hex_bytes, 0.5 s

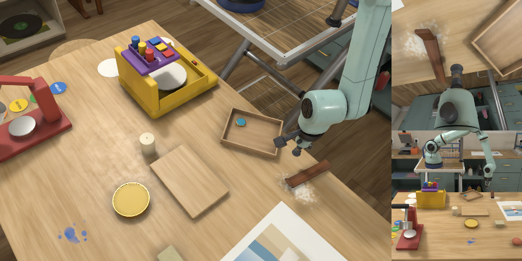R 324 742 486, 0 100 0, -63 0 78, 40. Camera 797, 4 80 60, 100 -5 0

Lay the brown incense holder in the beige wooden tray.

7BB538810800800800000
